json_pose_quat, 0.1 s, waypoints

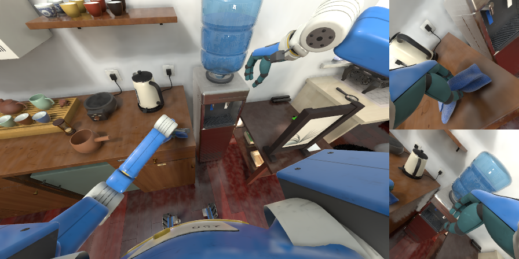R 502 -303 1186, 10 1 -100, 99 10 10, 25, tips 15 27 124, 21 66 125, 4 67 125. L 578 13 850, 0 0 -100, -100 0 0, 10, tips 16 -32 124, 21 -57 125, 4 -58 125. Base. Head -12 52. Camera 127 -17 1439, 61 -12 -78, -20 -98 0
{"right": {"position": [0.502, -0.303, 1.186], "rotation": [0.033, 0.670, 0.740, 0.036], "gripper": 0.025, "thumb": [0.015, 0.027, 0.124], "index": [0.021, 0.066, 0.125], "middle": [0.004, 0.067, 0.125]}, "left": {"position": [0.578, 0.013, 0.850], "rotation": [0.001, -0.708, 0.706, -0.002], "gripper": 0.010, "thumb": [0.016, -0.032, 0.124], "index": [0.021, -0.057, 0.125], "middle": [0.004, -0.058, 0.125]}, "base": [0.000, 0.000, 0.000], "head": [-0.202, 0.899]}

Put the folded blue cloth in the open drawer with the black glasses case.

{"right": {"rotation": [0.031, 0.669, 0.742, 0.035], "thumb": [0.015, 0.026, 0.125]}, "left": {"position": [0.578, 0.013, 0.893], "rotation": [-0.001, -0.705, 0.709, 0.003], "gripper": 0.007, "thumb": [0.015, -0.033, 0.124], "index": [0.021, -0.055, 0.124], "middle": [0.004, -0.056, 0.124]}, "head": [-0.200, 0.899]}
